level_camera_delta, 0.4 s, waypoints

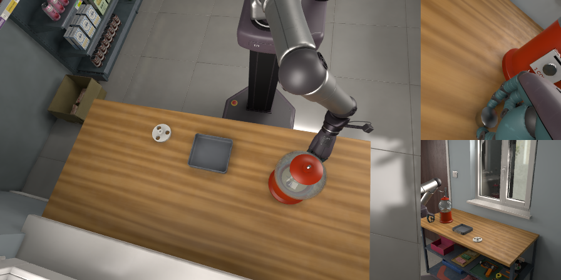R 317 925 256, 0 100 0, -43 0 -91, 16, tips 15 25 123, 16 70 124, 6 43 71, -10 41 62, -21 40 57. Base. Camera 939, -13 93 35, 99 14 0

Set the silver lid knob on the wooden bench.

R500487499500500500515t499487501i499507501m500500503r500499503l500500502 B500500500
